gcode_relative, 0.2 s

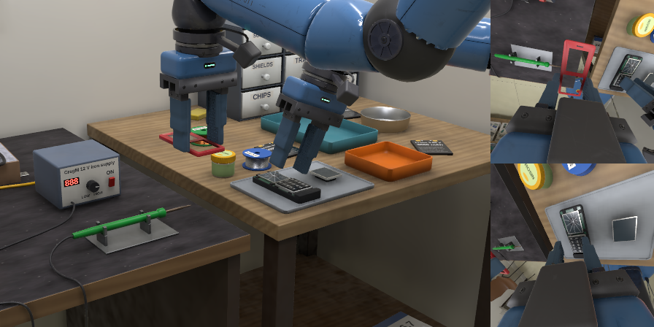R 544 8 52, 17 31 -93, -34 -87 -35, 38. L 596 164 116, 0 0 -100, -26 -97 -1, 46. Base. Camera -62 927 439, 57 -75 -34, -79 -61 2

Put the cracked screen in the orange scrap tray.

T1 G91 G1 X12.9 Y-2.5 Z0.0 A-7.0 B3.4 C2.3 S40.6
T2 G91 G1 X1.8 Y4.6 Z0.0 A0.0 B0.0 C0.0 S34.5
